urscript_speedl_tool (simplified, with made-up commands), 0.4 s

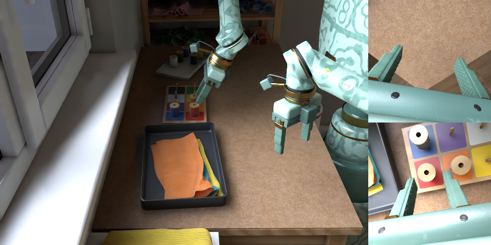R 33 629 1119, -45 90 1, 2 0 100, 41. L 248 588 811, 1 100 0, 82 -1 57, 80. Base. Camera 715, -1 54 84, 100 3 0

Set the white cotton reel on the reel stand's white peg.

right: speedl(in_tool([0.020, 0.094, -0.013, -0.10, 0.01, 0.23]), a=5)
right: rq_move(150)
left: speedl(in_tool([0.000, 0.000, 0.000, 0.00, 0.00, 0.00]), a=5)
left: rq_move(70)
set_base([0.000, 0.000, 0.000])
